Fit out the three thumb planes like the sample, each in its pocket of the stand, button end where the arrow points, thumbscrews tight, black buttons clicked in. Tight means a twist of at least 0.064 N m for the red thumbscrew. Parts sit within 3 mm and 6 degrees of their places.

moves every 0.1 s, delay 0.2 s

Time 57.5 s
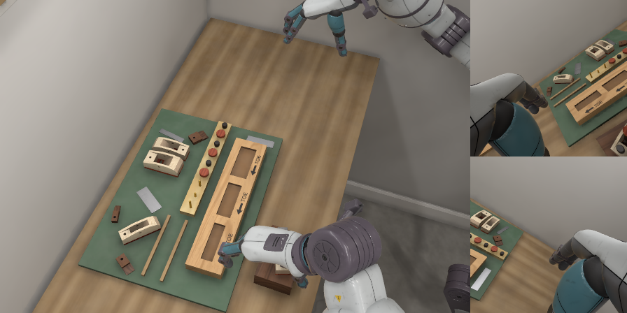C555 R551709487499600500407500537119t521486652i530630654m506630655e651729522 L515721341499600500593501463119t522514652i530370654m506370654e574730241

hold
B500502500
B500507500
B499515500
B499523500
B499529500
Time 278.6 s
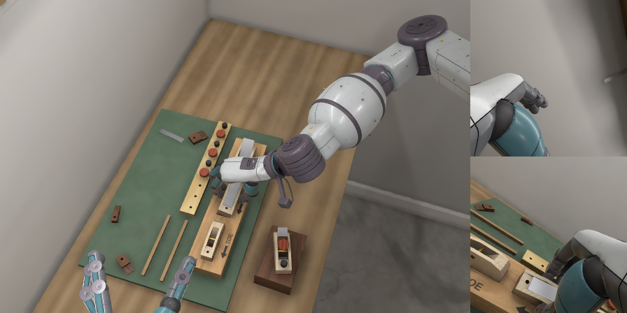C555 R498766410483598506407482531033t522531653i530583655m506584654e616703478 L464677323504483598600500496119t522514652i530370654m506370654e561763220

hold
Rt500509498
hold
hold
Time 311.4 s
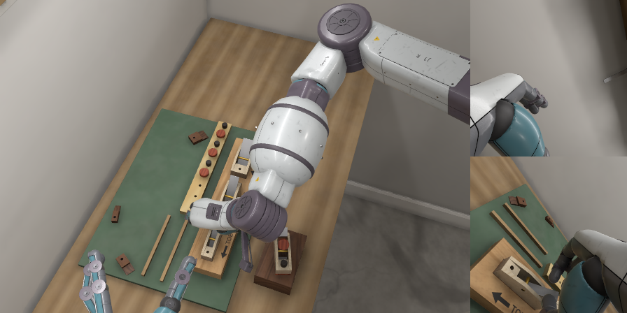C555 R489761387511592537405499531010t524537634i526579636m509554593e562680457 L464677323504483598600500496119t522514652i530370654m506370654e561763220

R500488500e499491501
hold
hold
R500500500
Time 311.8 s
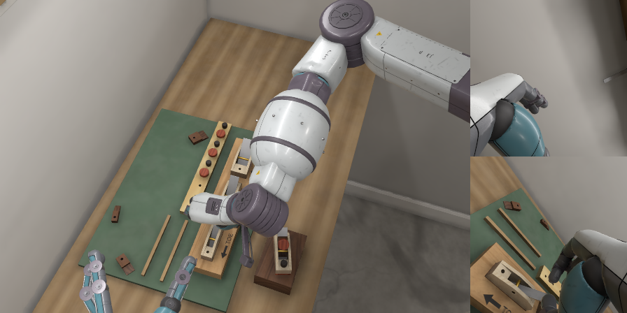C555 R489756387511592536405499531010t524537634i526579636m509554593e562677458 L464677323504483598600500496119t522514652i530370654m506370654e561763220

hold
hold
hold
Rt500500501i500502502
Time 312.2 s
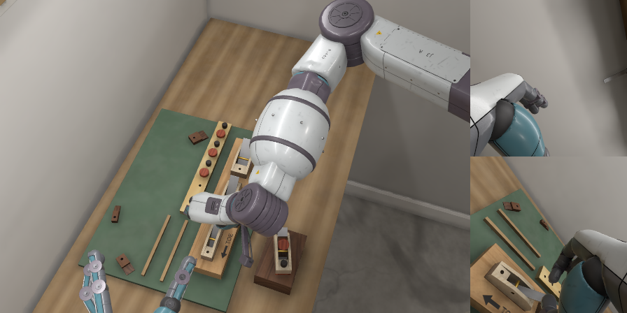C555 R489756387511592537405500531010t524537634i526579636m509554593e562677458 L464677323504483598600500496119t522514652i530370654m506370654e561763220

Rt500493509i497512512
Rt500475519i496530519
Rt499462518i496542514
Rt498459509i499535505
Rt499474501i500517499
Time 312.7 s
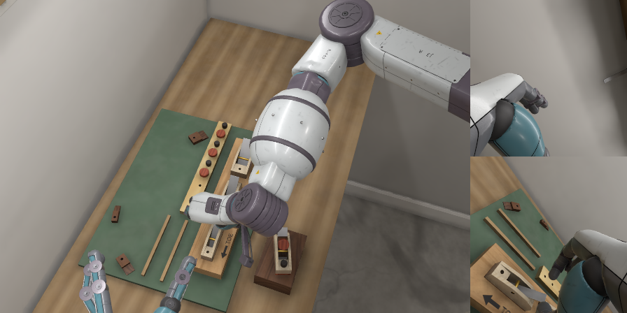C555 R489756387511592537405500531047t524514652i522609655m509555593e562677458 L464677323504483598600500496119t522514652i530370654m506370654e561763220

Rt498488498i500507498
Rt499495499i500503499
hold
hold
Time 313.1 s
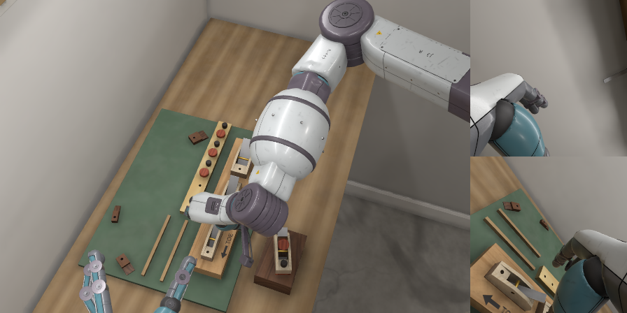C555 R489756387511592537405500531084t522488652i522629653m509555593e562677458 L464677323504483598600500496119t522514652i530370654m506370654e561763220

R499499509498500500500t500508501i500490502
R499498520496500501500t500512501i500486502
R498497536494500502500t500514501i500485502
R498497548492500503500t500511500i500488500e545493533
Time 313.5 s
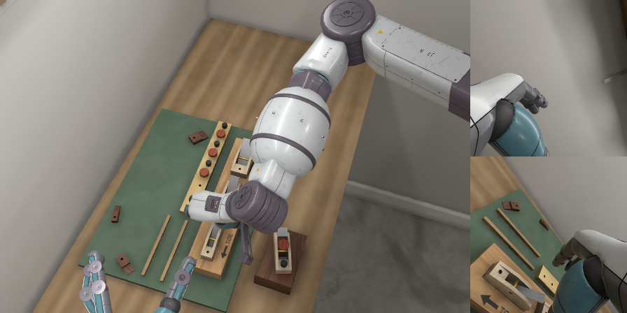C555 R488756390511593534405500531074t522494653i522621654m509555593e565677461 L464677323504483598600500496119t522514652i530370654m506370654e561763220

R498499557490500503500t499511500i500489500e553492536
R498502560489500503500t499511500i500489500e556494533
R497506560489500503500t500511500i500489500e556498528
R496506560490500504500t500511500i500495500e553498523
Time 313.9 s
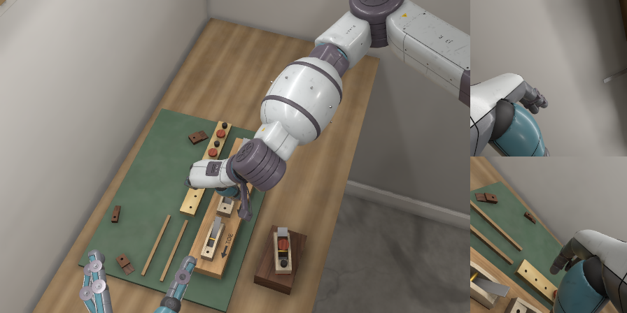C555 R487756411508597522405501531052t521508653i522606655m509555593e585674474 L464677323504483599600500496119t522514652i530370654m506370654e561763220

R497510559490500504500t500509500i500495500e549500519
R498515558490500504500t500504500i500496500e544503515
R498519553490500504500t500503500e536505511
R497517546492500504500e527504507
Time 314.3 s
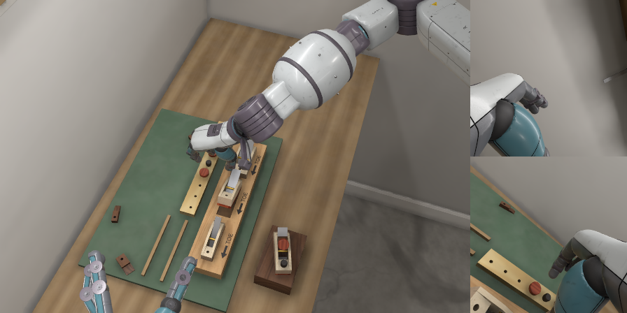C555 R486759434504600509405501531038t521518653i522598655m509555593e604674482 L464677323504483599600500496119t522514652i530370654m506370654e562763220

R499517530495500502500t500506499i500494499m500500498
R499512516497500502500t500501500i499500500m500500501
R500507505i500501500m500500501
Rm500500501
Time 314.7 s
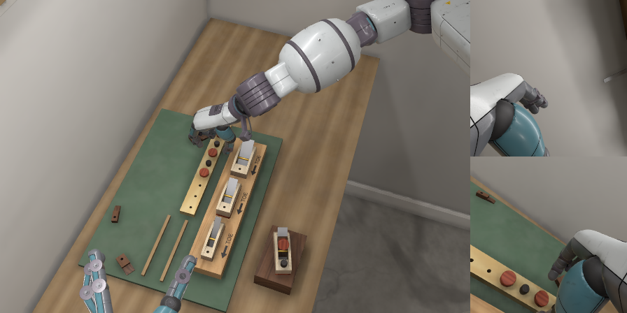C555 R485766448500600500405500530033t521521653i521594654m509554592e611676484 L464677323504483599600500496119t522514652i530370654m506370654e561763220

Ri500501500
hold
hold
R500503500t500504500i500497500
R499507500t500505500i500495500
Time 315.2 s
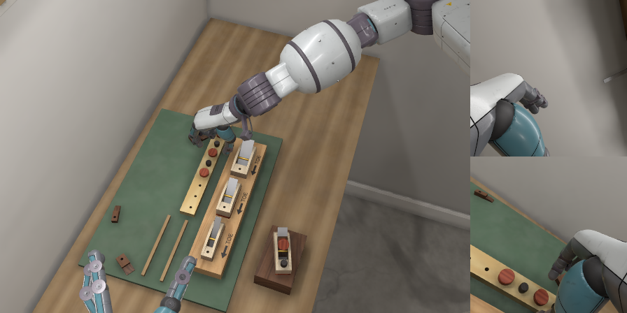C555 R485766448500600500405500531036t521520653i521596655m509555593e612676484 L464677323504483598600500496119t522514652i530370654m506370654e561763220

R499509500500501499500t500505500
R499508500t500504500i500495500
R500507500t500504500i500495500
R501506500t500504500i501495500
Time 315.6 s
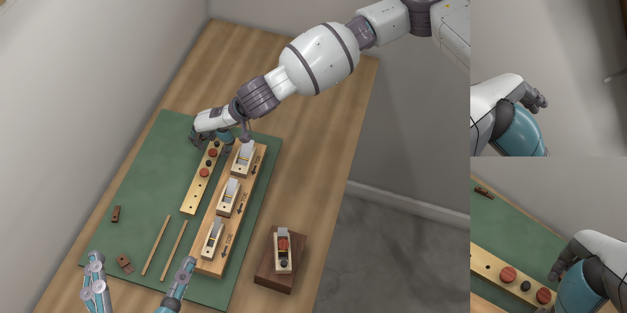C555 R484769448500600500405501531028t521525653i522591655m509554593e610678483 L464677323504483598600500496119t522514652i530370654m506370654e561763220

Rt500504500i501495500
Rt500504500i501495500
Rt500504500i500496500
Rt500504500i500496500
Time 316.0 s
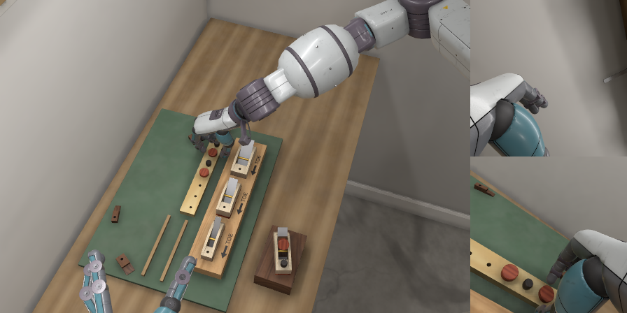C555 R485771448500600500405500531020t521530653i523585655m509554593e610678483 L464677323504483598600500496119t522514652i530370654m506370654e561763220

Rt500505500i500496500
Rt500505500i501496500
Rt500505500i501496500
Rt500505500i501496500
